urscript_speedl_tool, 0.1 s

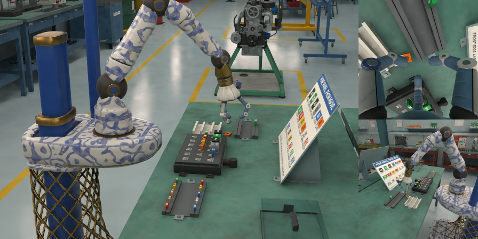R 210 637 1889, 22 98 -1, 42 -10 -90, 47, tips 0 -32 132, 27 16 132, -27 15 133. Base. Camera 705, 0 32 95, 100 1 0

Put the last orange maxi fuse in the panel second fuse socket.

speedl(in_tool([-0.016, -0.006, 0.034, -0.18, 0.09, 0.33]), a=5)
rq_move(171)
set_thumb([0.000, 0.000, 0.000])
set_index([0.000, 0.000, 0.000])
set_middle([0.000, 0.000, 0.000])
set_base([0.000, 0.000, 0.00])
